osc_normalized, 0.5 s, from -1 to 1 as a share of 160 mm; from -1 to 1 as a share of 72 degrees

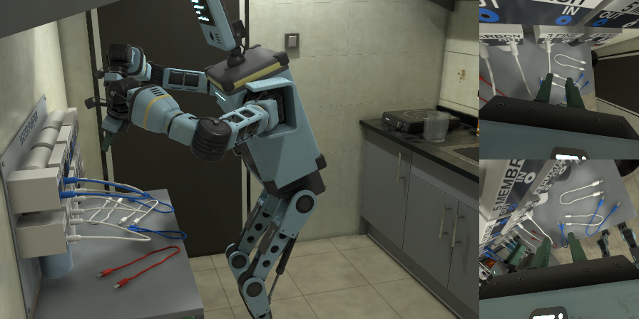R 535 -6 1160, 18 35 -92, -39 -83 -40, 34. L 565 217 1102, 32 -40 -86, -35 -89 28, 26. Base. Camera 524 1756 1532, -23 -92 -31, -97 25 -1

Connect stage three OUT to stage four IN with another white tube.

[-0.353, -0.483, -0.572, 0.283, 0.275, -0.236, 0.38, -0.007, -0.593, -0.572, 0.063, -0.056, -0.438, 0.53, 0.000, 0.000, 0.000]
